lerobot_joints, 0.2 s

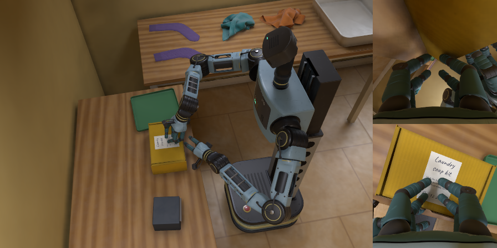R joints 80 20 -77 99 -122 90 -35, 526 -3 108, 42 7 -90, 32 -94 7, 11, tips 19 -14 131, 19 14 131, -19 14 131, -19 -23 135. L joints 29 54 -59 125 -129 19 28, 439 4 58, 46 -83 -32, 56 -1 83, 15, tips 18 16 131, 19 -16 131, -19 -16 131, -19 16 131. Torso joints 611. Base. Camera 521 911 1346, -5 -62 -78, -99 14 -5
{"right_j1.pos": 79.6, "right_j2.pos": 20.2, "right_j3.pos": -77.3, "right_j4.pos": 98.5, "right_j5.pos": -121.8, "right_j6.pos": 89.5, "right_j7.pos": -35.1, "right_grip.pos": 10, "right_thumb_x.pos": 18.7, "right_thumb_y.pos": -14.0, "right_thumb_z.pos": 131.2, "right_index_x.pos": 18.6, "right_index_y.pos": 13.7, "right_index_z.pos": 131.1, "right_middle_x.pos": -18.6, "right_middle_y.pos": 13.7, "right_middle_z.pos": 130.9, "right_ring_x.pos": -18.6, "right_ring_y.pos": -22.7, "right_ring_z.pos": 134.6, "left_j1.pos": 28.8, "left_j2.pos": 53.6, "left_j3.pos": -59.0, "left_j4.pos": 124.6, "left_j5.pos": -128.8, "left_j6.pos": 18.6, "left_j7.pos": 28.4, "left_grip.pos": 14, "left_thumb_x.pos": 18.4, "left_thumb_y.pos": 15.6, "left_thumb_z.pos": 130.7, "left_index_x.pos": 18.6, "left_index_y.pos": -15.8, "left_index_z.pos": 131.2, "left_middle_x.pos": -18.6, "left_middle_y.pos": -15.7, "left_middle_z.pos": 130.8, "left_ring_x.pos": -18.6, "left_ring_y.pos": 15.6, "left_ring_z.pos": 130.8, "t1.pos": 610.8, "forward.pos": 0.0, "left.pos": 0.0, "turn_left.pos": 0.0}

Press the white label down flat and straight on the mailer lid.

{"right_j1.pos": 81.4, "right_j2.pos": 18.9, "right_j3.pos": -76.1, "right_j4.pos": 88.4, "right_j5.pos": -120.0, "right_j6.pos": 86.9, "right_j7.pos": -43.2, "right_grip.pos": 10, "right_thumb_x.pos": 18.7, "right_thumb_y.pos": -14.2, "right_thumb_z.pos": 130.8, "right_index_x.pos": 18.6, "right_index_y.pos": 14.3, "right_index_z.pos": 130.9, "right_middle_x.pos": -18.6, "right_middle_y.pos": 14.4, "right_middle_z.pos": 130.6, "right_ring_x.pos": -18.6, "right_ring_y.pos": -17.7, "right_ring_z.pos": 132.6, "left_j1.pos": 28.9, "left_j2.pos": 53.6, "left_j3.pos": -59.1, "left_j4.pos": 124.5, "left_j5.pos": -128.6, "left_j6.pos": 18.6, "left_j7.pos": 28.3, "left_grip.pos": 15, "left_thumb_x.pos": 18.5, "left_thumb_y.pos": 16.6, "left_thumb_z.pos": 131.0, "left_index_x.pos": 18.6, "left_index_y.pos": -16.4, "left_index_z.pos": 131.3, "left_middle_x.pos": -18.6, "left_middle_y.pos": -14.9, "left_middle_z.pos": 130.8, "left_ring_x.pos": -18.6, "left_ring_y.pos": 15.2, "left_ring_z.pos": 130.8, "t1.pos": 610.9, "forward.pos": -0.1, "left.pos": 0.2, "turn_left.pos": 0.0}
